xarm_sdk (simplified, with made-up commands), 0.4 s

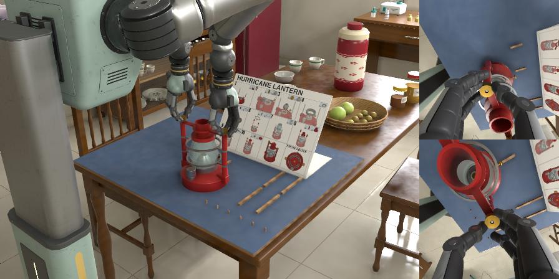R 462 -106 235, 1 0 -100, 92 -40 1, 14, tips 0 -11 146, 23 16 150, 0 20 151, -23 8 147. L 475 87 237, -1 0 -100, 92 -39 0, 13, tips 0 12 147, 23 -8 147, 0 -19 151, -23 -15 150. Base. Camera -575 -951 863, 68 59 -44, 65 -76 -3
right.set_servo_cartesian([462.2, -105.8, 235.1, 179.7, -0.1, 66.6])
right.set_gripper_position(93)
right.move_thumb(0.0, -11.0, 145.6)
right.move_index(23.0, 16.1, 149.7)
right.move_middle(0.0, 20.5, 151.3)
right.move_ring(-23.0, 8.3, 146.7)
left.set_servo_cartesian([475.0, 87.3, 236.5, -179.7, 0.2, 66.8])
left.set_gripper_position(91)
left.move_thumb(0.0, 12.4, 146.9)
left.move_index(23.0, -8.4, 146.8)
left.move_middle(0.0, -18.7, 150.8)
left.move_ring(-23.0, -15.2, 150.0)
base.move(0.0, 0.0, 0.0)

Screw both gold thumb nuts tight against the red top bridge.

right.set_servo_cartesian([462.4, -103.0, 234.3, 180.2, -0.2, 52.4])
right.set_gripper_position(0)
right.move_thumb(0.0, 13.5, 131.7)
right.move_index(22.0, 2.8, 144.8)
right.move_middle(1.0, 3.9, 146.3)
right.move_ring(-23.0, 8.3, 147.1)
left.set_servo_cartesian([476.9, 84.8, 234.6, -180.3, -0.1, 53.0])
left.set_gripper_position(0)
left.move_thumb(0.0, -14.6, 132.1)
left.move_index(23.0, -8.0, 147.0)
left.move_middle(0.0, -1.2, 145.6)
left.move_ring(-22.0, 0.8, 144.6)
base.move(-0.1, -0.1, 0.0)
